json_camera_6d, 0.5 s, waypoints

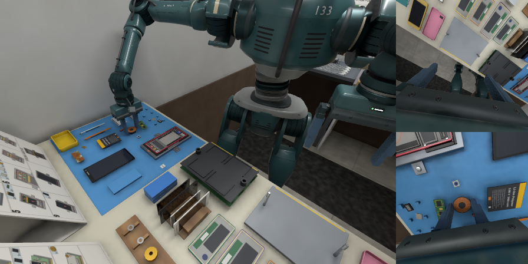R -283 -17 823, -3 78 62, -69 43 -58, 41. L 288 34 389, -3 78 62, -92 -27 29, 110. Base. Camera 532, 3 -78 -62
{"right": {"position": [-0.283, -0.017, 0.823], "rotation": [0.722, 0.451, -0.525, -0.691, 0.433, -0.578], "gripper": 0.041}, "left": {"position": [0.288, 0.034, 0.389], "rotation": [-0.397, 0.562, -0.726, -0.917, -0.269, 0.293], "gripper": 0.110}, "base": [0.000, 0.000, 0.000]}

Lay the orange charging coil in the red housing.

{"right": {"position": [-0.192, -0.022, 0.786], "rotation": [0.722, 0.450, -0.525, -0.691, 0.433, -0.579], "gripper": 0.038}, "left": {"position": [0.288, 0.034, 0.389], "rotation": [-0.397, 0.562, -0.726, -0.917, -0.269, 0.293], "gripper": 0.110}, "base": [0.000, 0.000, 0.000]}
